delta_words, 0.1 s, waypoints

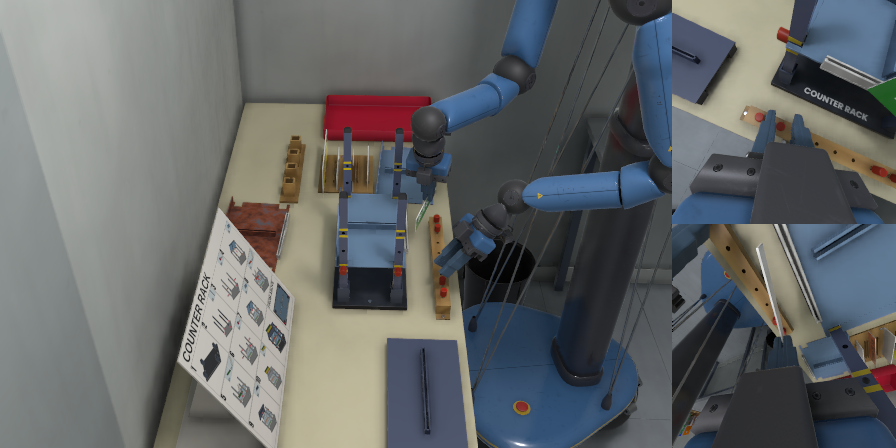R 214 1077 1443, 9 98 19, -94 2 35, 1. L 239 1156 1276, -63 76 -14, -22 0 98, 25. Base. Camera 1246, 0 63 78, 100 0 0

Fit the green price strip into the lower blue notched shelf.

R left 25 up 6 near 21 ccw 9 tipleft 1 close 1 L right 0 cw 1 B499500500
